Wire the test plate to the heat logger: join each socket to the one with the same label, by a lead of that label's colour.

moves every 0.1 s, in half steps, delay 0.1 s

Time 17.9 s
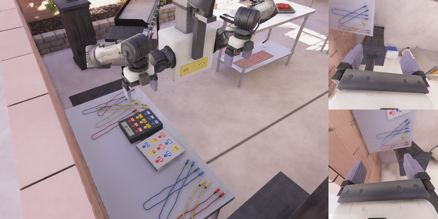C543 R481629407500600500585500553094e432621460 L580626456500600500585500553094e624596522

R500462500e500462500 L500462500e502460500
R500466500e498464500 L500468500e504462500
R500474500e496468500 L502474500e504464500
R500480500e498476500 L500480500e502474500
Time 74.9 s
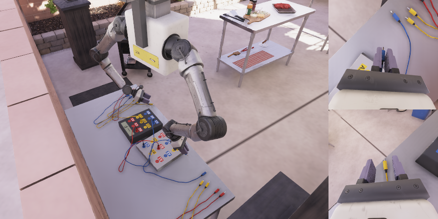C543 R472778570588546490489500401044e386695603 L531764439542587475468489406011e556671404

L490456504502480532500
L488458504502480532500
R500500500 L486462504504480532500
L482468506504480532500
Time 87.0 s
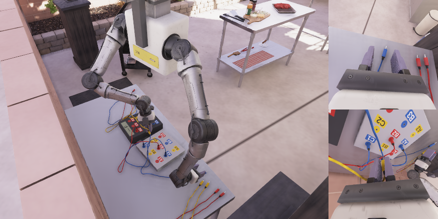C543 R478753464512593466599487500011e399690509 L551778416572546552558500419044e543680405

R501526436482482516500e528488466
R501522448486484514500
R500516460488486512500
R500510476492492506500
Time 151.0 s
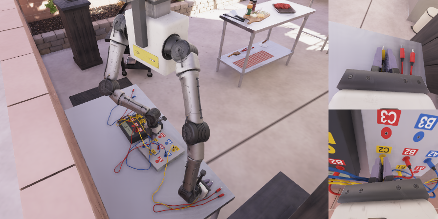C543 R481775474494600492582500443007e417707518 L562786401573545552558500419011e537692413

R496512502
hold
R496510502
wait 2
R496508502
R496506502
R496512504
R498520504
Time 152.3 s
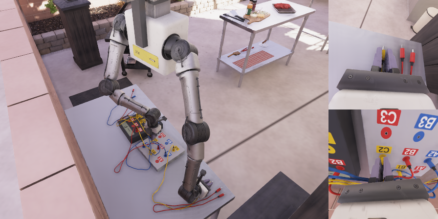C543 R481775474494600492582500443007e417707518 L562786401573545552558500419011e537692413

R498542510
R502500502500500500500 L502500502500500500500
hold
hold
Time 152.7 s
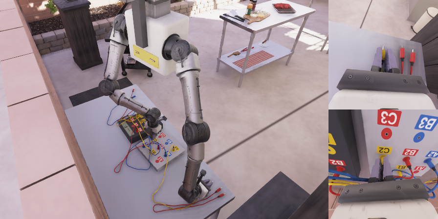C543 R482775474494599491582500443007e417707518 L562786401573545552558500419011e537692412

hold
L502500500
hold
hold
R500500500502500498500
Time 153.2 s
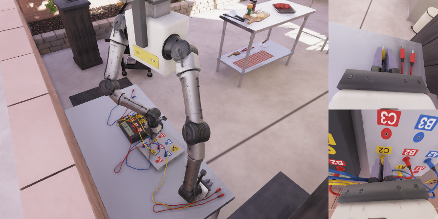C543 R482775474494599492582500443007e417707518 L563786401572545552558500419011e537692412

R498502502504500496500
R498506504
R498512506
R498518506
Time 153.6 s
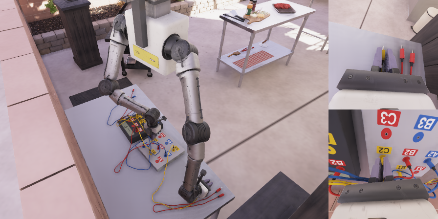C543 R482775474496600493582499443007e416707519 L563786401573545552558500419011e537692413

R498522508
R498524508
hold
hold
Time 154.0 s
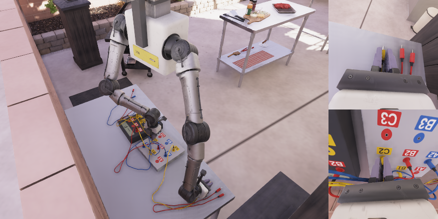C543 R482776474496600492582499443007e417707519 L563786401572545552558500419011e537692413

R498508504
R500502502
R500500500
hold
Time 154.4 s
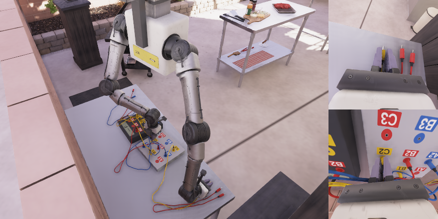C543 R482776474496600493582499443007e417707519 L563786401573545552558500419011e537692412

hold
R500500500500500500520 L498480502500500502500
L496460504498502504500
L492442508496502508500
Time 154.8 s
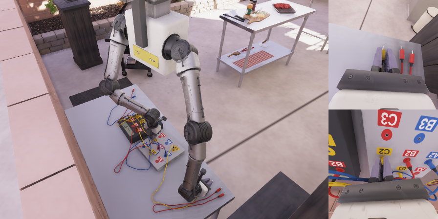C543 R482776474496600493582499443007e417707519 L562783401572546551558501418011e539689411

L486432518496502514500
L480422524494504520500
L474414530492506524500e576396479
L468414538490506526500e578402493
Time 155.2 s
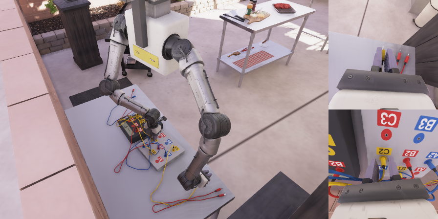C543 R482776474496600493582499443027e417707519 L559767405568557546555503416011e553669401

R500500502 L464420542490506528500e578418507
R502486510502498502500 L457434550490506530500e564438513
R506466518 L451450553490506530500
R504470514502498500500e498512518 L464470540494504520500
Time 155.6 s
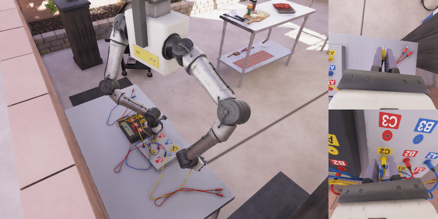C543 R482773476495600494582500443027e417707519 L550751415555575537549507413011e570650402

Re517534546
Re535544564
Re543542567 L502502500500500500500
Re547538565
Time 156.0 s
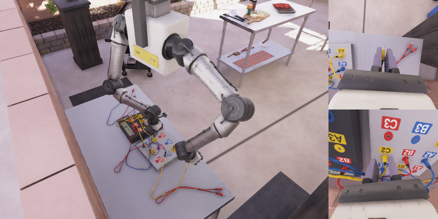C543 R483771477496600495583501444027e420712528 L547748419551578535548508412011e573647403

Re553536563 L500500500
Re559530559
Re563524557
Re567518553
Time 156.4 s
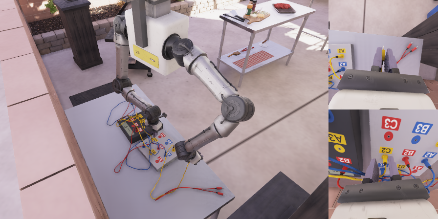C543 R483771477496600495583501444027e431720541 L547748419551578535547508412011e573648403

Re569514549
Re573508545
Re578504541
Re582498537
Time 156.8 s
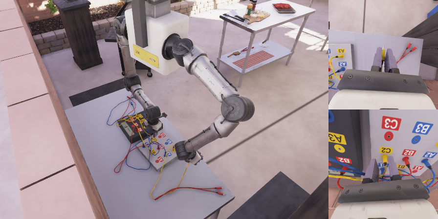C543 R482771477496600495583501444027e451723554 L547748419551578535547508412011e573648403

Re584492531
R500494504500500502518e578488527 L496500504500500502500
R498468522504494502500e546492529 L470498532496504514500
R494440542510486502500 L441496563490508526500
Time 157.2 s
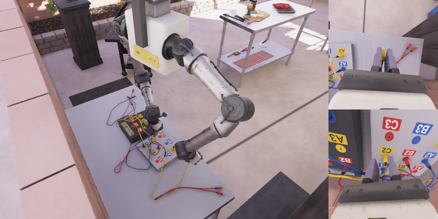C543 R483770478496600495583501445028e464722559 L546748420550580535547509412011e573647403

R481430558518480504500 L427500579488508530500
R475432564522476506500 L427504579490506530500
R475446560522478506500 L435504569492506528500
R477462552518480504500e528494528 L445504559492506524500
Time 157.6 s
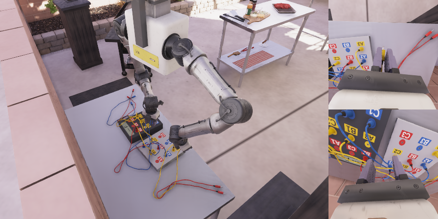C543 R478754492491599509591511461045e463722566 L529749438531592524539511408011e571651403

R475472552518480504500e585476543 L447504555492506522500
R471482570522478504500e603464551 L441504565492506526500
R461490584526474504500e585464555 L431504577490506530500
R457494589526472506500e559468555 L425502581488508532500
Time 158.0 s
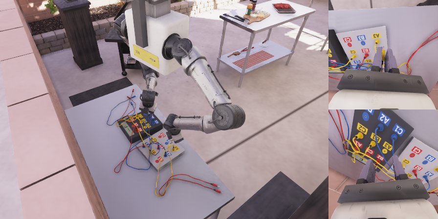C543 R472749504487597521596517476045e477718574 L518749450516597517533511406011e566657402

R457496589526472506500e535474556 L423502581488508532500
R455498589526472506500e517478558 L423504581488508532500
R453498589526472506500e505482560 L423504581488508532500
R455498589526472506500e495484564 L425502581490508530500e428586533
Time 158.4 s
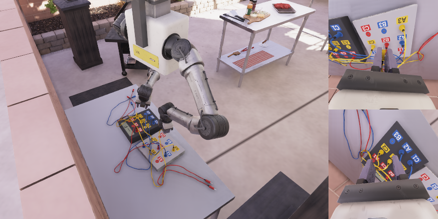C543 R461749527476590537597524504045e486711590 L499750470490599506524508403011e549678405

R457498587526472506500e485486566 L425502581490508530500e428586541
R455498587524472506500e475486570 L423504581488508532500e429584553
R455496587524472506500e467484572 L425506579488508532500e433578559
R455496587526472506500e459482574 L433508571490506528500e439566559
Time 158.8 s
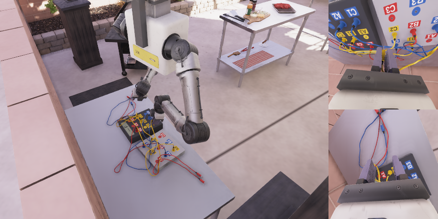C543 R451748546463581546592525529045e481707605 L482751488467594499516504401011e533696416

R455498587526472504500 L441508561490506524500e449554555
R455498587526472504500 L453508549492506518500e459540546
R455498585526472506500 L466508538496504514500e472526534
R457506579524474506500 L482504518498502508500
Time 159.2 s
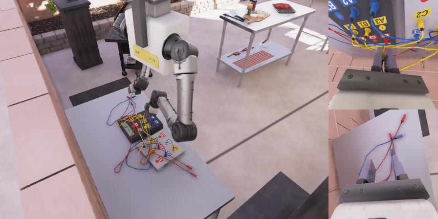C543 R441747566449569552582521553045e469702622 L471753500454588495513501401011e524706427

R461520574524474504500e467464556
R467540566526472504500e504466536
R473556560526472506500e524474518
R477568552524474506500e506490508
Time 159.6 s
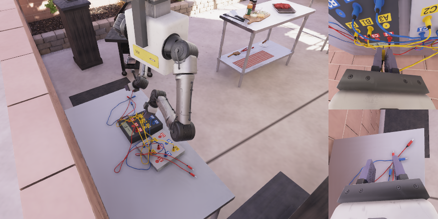C543 R434754579437558552570513570045e466696630 L470753500453588495512501401011e523706427

R479576546522474504500e480506502
R480576538520478504500
R486572528516484502500
R494560516508490500500
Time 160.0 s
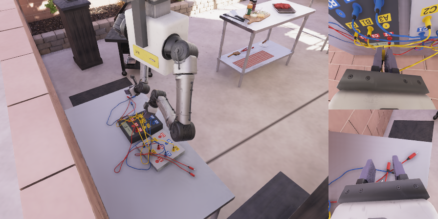C543 R429772589426546548555501584045e463698629 L471753500453588495512501401011e524706427

R498544508504494500500
R500524504
hold
hold
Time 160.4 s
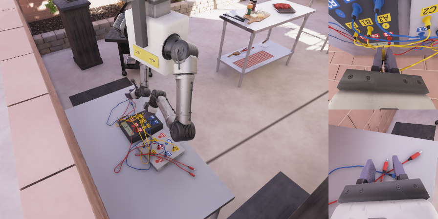C543 R428778590424545547553500585045e463700627 L471753500453588495512501401011e524706427

hold
R498504500500498500484 L500518500
R494508502500494500500 L500538500
R490512504498492500500 L502550502
R490514504498492500500 L500554502e500506510
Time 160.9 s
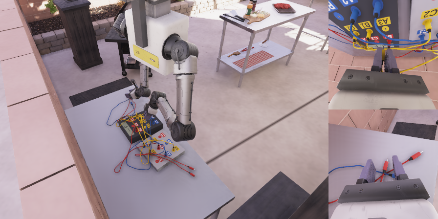C543 R428779591423545545550500587039e461700627 L471758500453588495512500401011e525707429

R490516502500492500500 L500550500e496506508
R492518502500494500500 L500542498e500506508
R496516502 L502524500e502504506
R500516502500498500500
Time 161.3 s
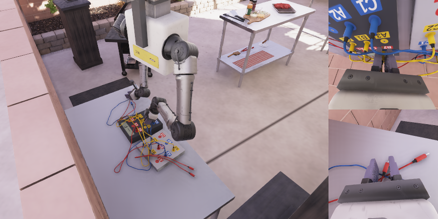C543 R426783591421545541546500589029e459701627 L471769500453588495512500401011e525708430

R500516498
R500514498
hold
hold
